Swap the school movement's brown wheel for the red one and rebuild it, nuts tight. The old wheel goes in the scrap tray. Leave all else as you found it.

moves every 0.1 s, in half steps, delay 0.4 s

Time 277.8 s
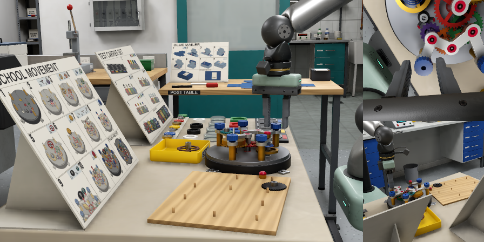C511 R557564555500600500406500534034e636469579

R500500500500382500500
R500500500500384500500
R500500500500398500466e502500496
R500500500500476500500
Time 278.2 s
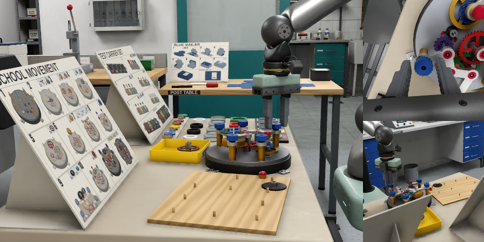C511 R557564555500600500415500448034e636469581

R500500500500560500500
R500500500500598500500
R500500500500606500500
R500500500500606500500
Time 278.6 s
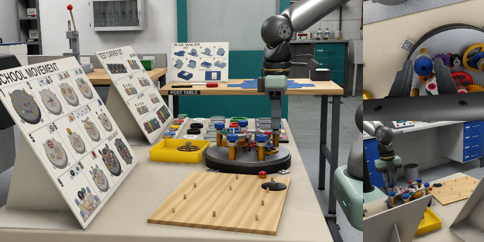C511 R557564555500600500484500401024e635469581

R500500500500604500500
R500500500500604500500
R500500500500604500500
R500500500500604500500
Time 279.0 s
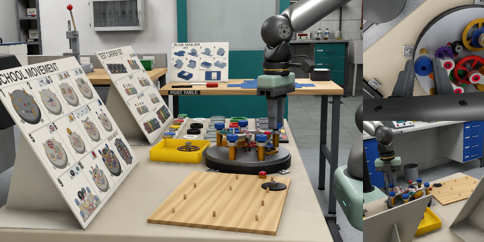C511 R557564555500600500430500428023e636469580

R500500500500604500500
R500500500500604500500
R500500500500604500500
R500500500501604498500
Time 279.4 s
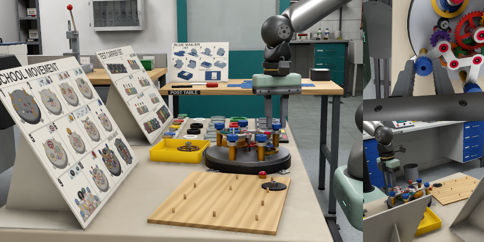C511 R557564555500600500400500500023e636469579

R500500500501596498500
R500500500500560500500
hold
R500500500500504500500
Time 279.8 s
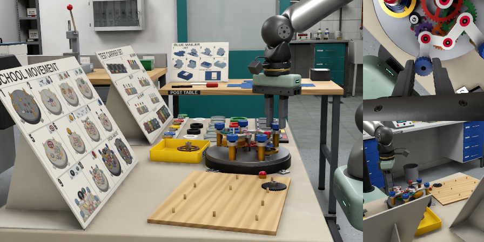C511 R557564555500600500430500571023e637469578

hold
hold
R500500500500538500500
R500500500500576500500e505500487
